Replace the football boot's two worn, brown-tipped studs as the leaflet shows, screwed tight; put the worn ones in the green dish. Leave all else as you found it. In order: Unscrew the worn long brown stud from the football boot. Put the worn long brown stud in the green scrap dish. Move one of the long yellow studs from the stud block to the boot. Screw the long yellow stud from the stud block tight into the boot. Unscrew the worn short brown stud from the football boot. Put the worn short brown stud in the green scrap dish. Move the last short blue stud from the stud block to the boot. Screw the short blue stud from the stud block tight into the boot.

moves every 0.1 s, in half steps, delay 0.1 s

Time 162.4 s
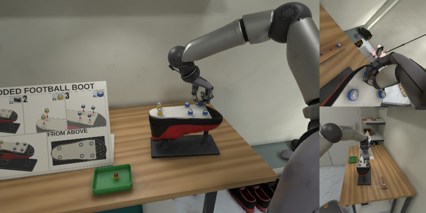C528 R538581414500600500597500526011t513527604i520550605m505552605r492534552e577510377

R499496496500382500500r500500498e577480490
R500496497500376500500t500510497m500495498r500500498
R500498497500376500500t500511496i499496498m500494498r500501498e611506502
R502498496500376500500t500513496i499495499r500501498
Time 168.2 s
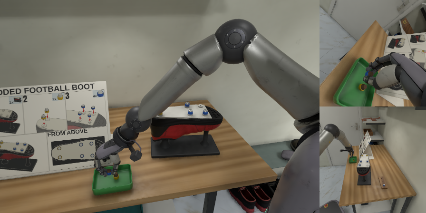C528 R462611357500600500400500498010t513528604i520549605m505552605r492536546e540517357

R500526497
R500544497
R502550499
R502544499
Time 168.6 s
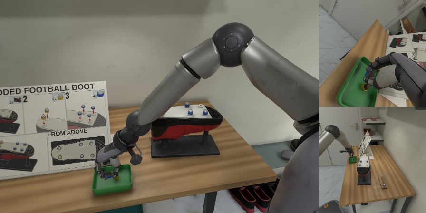C528 R462615357500600500400500498010t513528604i520549605m505552605r492536546e538520358

R502532499
R500516497
R502508499
hold
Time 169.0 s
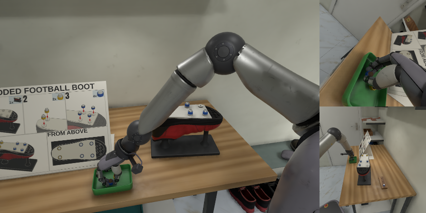C528 R462622357500600500400500498010t513528604i520549605m505552605r492536546e536524358

hold
hold
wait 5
Rt500506499i500498500m500496499
Rt500501500i500499500m500499500
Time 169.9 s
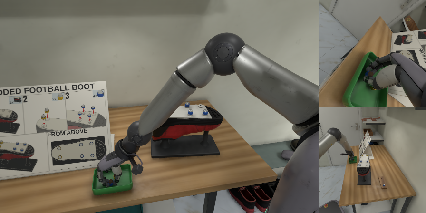C528 R462622357500600500400500498010t513528604i520549605m505552605r492536546e536524358

Rt500499500i500501500m500501500
Rt500498500i500503500m500503500
Rt500497500i500504500m500504500
Rt500494500i500507500m500506500r500499502
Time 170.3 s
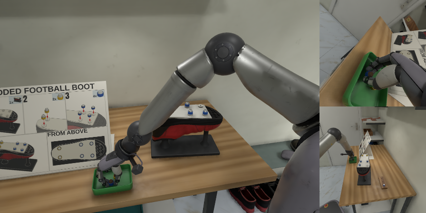C528 R462622357500600500400500498014t513526604i521551605m505554605r492536546e536524358

R500498500m500504500r500499504
Ri499505500r500499504
Rt500498500r500499505
Rr500499504
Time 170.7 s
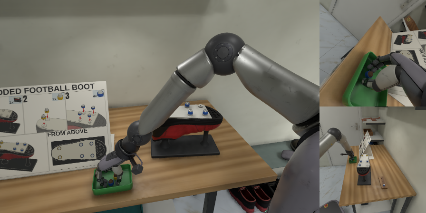C528 R462622357500600500400500498025t513521604i520558605m505559605r492535550e536524358

R502486499r500499504
R502464499
R502432499500502500500
R500402497500504500500
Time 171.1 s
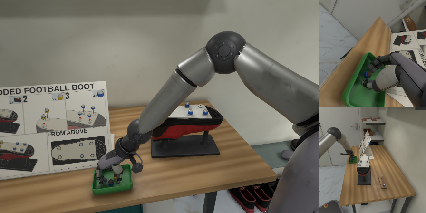C528 R462618357500600500400500498027t513520604i520559605m505559605r492534555e538520358

R500382497500506500500
R500372497
R500370497500504500500
R502370499499504498500
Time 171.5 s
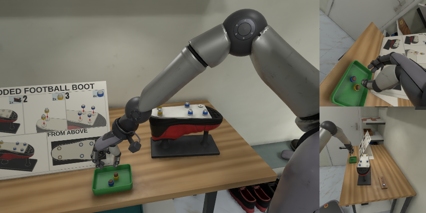C528 R462601357500600500400500501027t513520604i520559605m505559605r492534555e544511355

R505372504499504498500
R512376509500504500500e554458495
R530398527500506500500e559464509
R556432555
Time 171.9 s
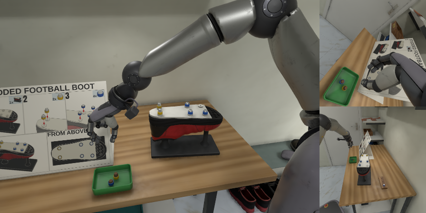C528 R463578358500600500400500503027t513520604i520559605m505559605r492534555e553502352

R577466577500506500500
R587488587
R591498589500504500500
R590500588500504497500
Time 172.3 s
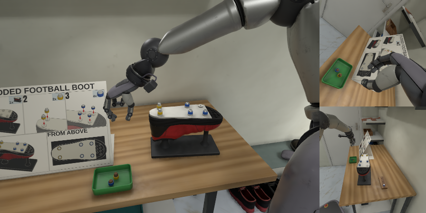C528 R474569370499600500400499506027t513520604i520559605m505559605r492534555e566498358

R590500588500506497500
R590498588
R591498589500504500500
R591500589500504500500
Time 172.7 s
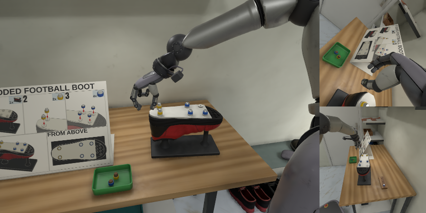C528 R491569386500600500400500509027t513520604i520559605m505559605r492534555e581499366

R591500589500506500500
R590500588502506499500
R590498588502506499500
R590498588
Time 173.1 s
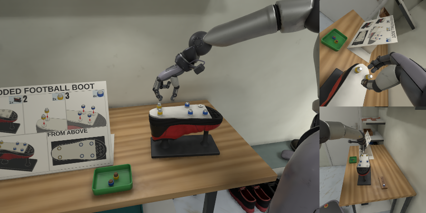C528 R507569402499600500401499512027t513520604i520559605m505559605r492534555e595504372

R590500588500504497500
R590502588500504497500
R588512584500506500500
R582532581500506500500
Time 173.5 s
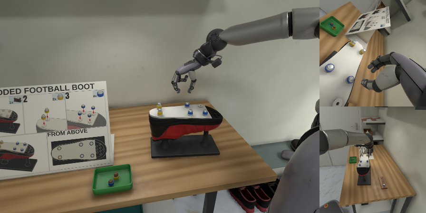C528 R524569418500600500401500515027t513520604i520559605m505559605r492534555e607510376

R575558574
R566580566500504497500
R560592560502504499500
R557596557502506499500
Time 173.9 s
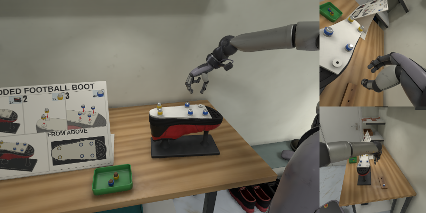C528 R538578432500600499402500518027t513520604i520559605m505559605r492534555e613519380

R558596554500506500500
R558596554500506500500
R554594552
R550590547502504499500
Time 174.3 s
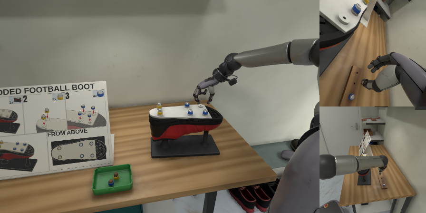C528 R550598444500600499402500521027t513520604i520559605m505559605r492534555e615533386

R539578536502504499500
R524560522
R510538510
R502518503
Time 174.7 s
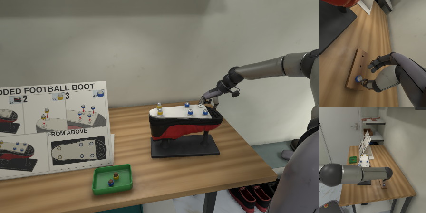C528 R556611450500600499403500523027t513520604i520559605m505559605r492534555e615539388

hold
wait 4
R498498497
hold
hold
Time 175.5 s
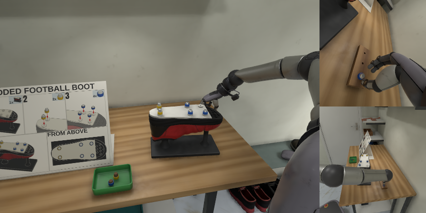C528 R556613450500600500403500523027t513520604i520559605m505559605r492534555e614540389

hold
R500510497
R502522496
R502530496500502500500
R500528497
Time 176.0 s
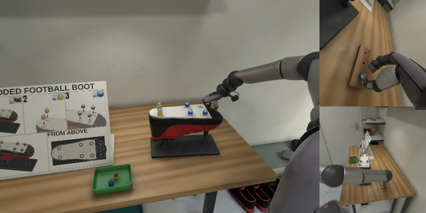C528 R556615450500600500403500523027t513520604i520559605m505559605r492534555e614541389

R500522497
R499514498
hold
R499502498
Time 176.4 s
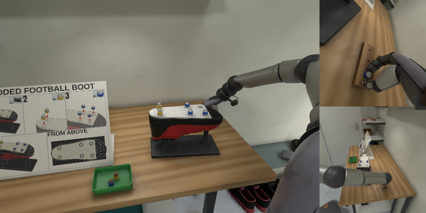C528 R557619450500600500403500524027t513520604i520559605m505559605r492534555e613543390

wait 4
R500502497
hold
hold
Rt500508500i500493500m500492500
Rt500502500i500499500m500499500
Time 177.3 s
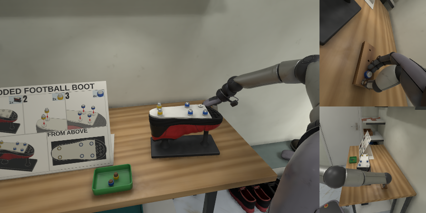C528 R556620450500600500403500524027t512520604i520559605m505559605r492534555e613543390

Rt501508498i500497499m500497499r500500499
Rt502514497i499495499m500495498r500500497
Rt502515496i499493499m500493498
Rr500500498
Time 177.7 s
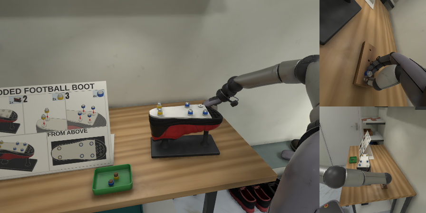C528 R556620450500600500403500524012t513529603i519554605m505553604r492534553e613543390

Ri500495499r500500498
R500500500m500495498r500500498
R499496498t500509497i500494498r500500498
R500488497r500500498
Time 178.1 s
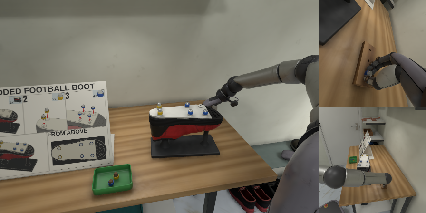C528 R556620450500600500403500524011t514529603i520553605m505553604r492534551e613543390

R500478497
R499466498i499495499m500494498r500501498
R499466498
hold
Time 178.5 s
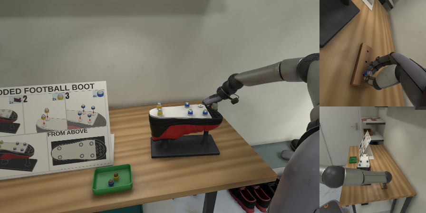C528 R557616450500600500403500524011t513529603i520552605m505552604r492535548e614541389

hold
Rt501510497r500501499
hold
hold
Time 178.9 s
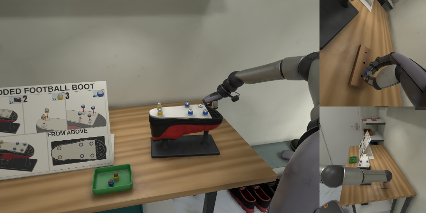C528 R557614450500600500403500524011t513529603i520552605m506552604r492536547e614540389

hold
hold
R499496498
hold
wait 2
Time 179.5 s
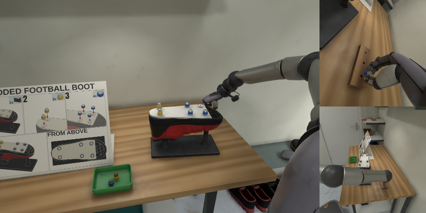C528 R557614450500600500403500524011t513529603i520552605m506552604r492536547e614540389

R497478492500486500500
R494454485500470500500
R487426475500450500500
R481406464500436500500
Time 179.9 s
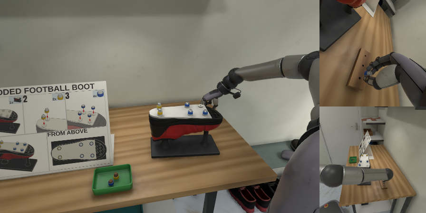C528 R556610449500600500401500513011t513529603i520552605m506552604r492536547e614540389

R478396457500426500500
R477392452500424500500
R479394451500422500500
R477394449500422500500
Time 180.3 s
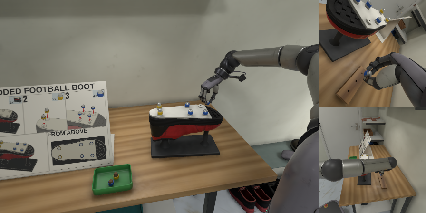C528 R552592441500600500405500469011t513529603i520552605m506552604r492536547e611535389

R473400443499422498500
R467408435499424498500
R462426421499424498500t502510497i499494498e459474498
R456448411500424500500
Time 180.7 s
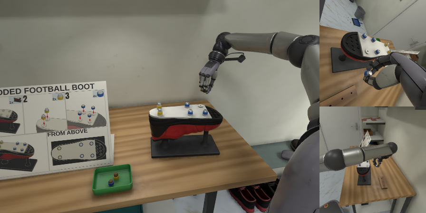C528 R547574431500600501430500429011t513529603i520552605m506552604r492536547e603529389

R456478408500428500500
R460500415499436498500
R472518439497450500500
R484526465497464500500
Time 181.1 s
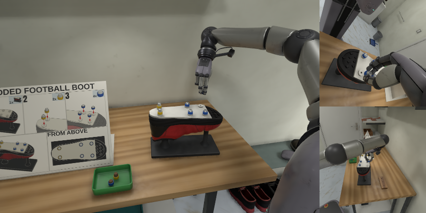C528 R540571416500600501466501406011t514529603i520552605m506552604r492536547e598525388

R494522485498480501500
hold
hold
hold
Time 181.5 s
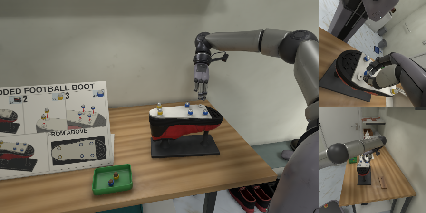C528 R538574413500600500478500403011t514529603i520552605m505552604r492536547e595526388

hold
R500502500
R500508500
R501512502
R500512500t500511496
R500512500
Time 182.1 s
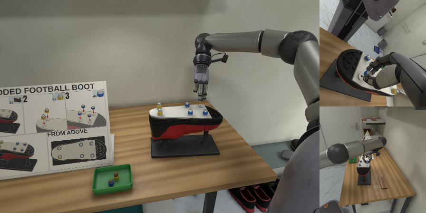C528 R538576414500600500478499403011t514529603i520552605m506552604r492536547e595527389

R499512498
R499510498
R499508498
R498506497
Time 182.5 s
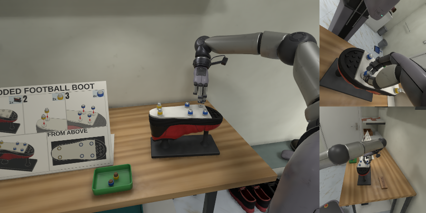C528 R538578414500600499478499403011t514529603i520552605m506552604r492536547e595527389

R496506495
hold
R498502497
R499502496
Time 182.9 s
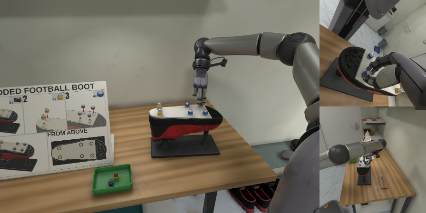C528 R538579414500600500477499403011t514529603i520552605m506552604r492536547e595528389

R500504497
R500504497
R499504498
hold
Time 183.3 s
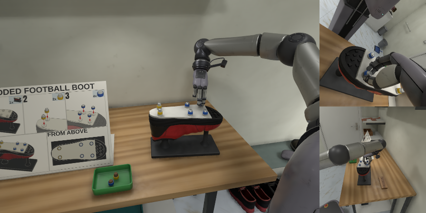C528 R538580414500600500477499403011t514529603i520552605m506552604r492536547e595528389

hold
R500502497502516499500
R500502497502538499500
R502500499502572499500
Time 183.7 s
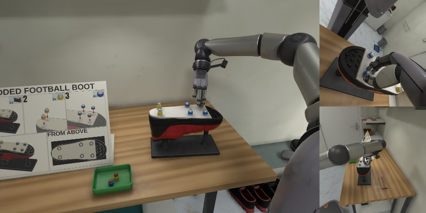C528 R538580414500600500473500404011t513529603i520552605m506552604r492536547e595528389

R502500499500600500500
R502500499500616500500
R500502497498622501500
R500502497498624501500
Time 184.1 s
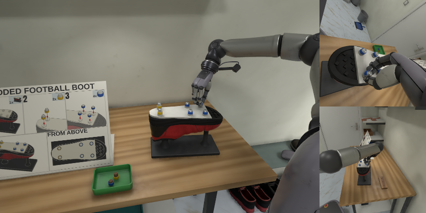C528 R538580414501600501423501436011t513529603i520552605m506552604r492536547e609527386

R500502497501622502500e581496455
R499502496500604500500e569520469
R499502496500586503500
R499502498500576503500
